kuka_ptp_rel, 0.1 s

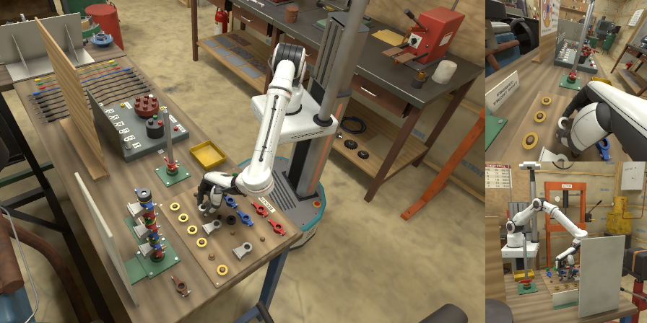R joints -55 50 75 -68 91 137, 570 420 39, 39 5 -92, 12 -99 0, 13, tips 21 41 176, 22 91 178, 9 61 93, -14 58 83, -30 58 75. Torso joints 502. Base. Camera 755 1105 983, -30 -64 -71, -93 35 8

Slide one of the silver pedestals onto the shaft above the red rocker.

PTP_REL {A1 0.16, A2 -2.61, A3 2.50, A4 -0.33, A5 -1.48, A6 -0.91}
GRIP(0.2)
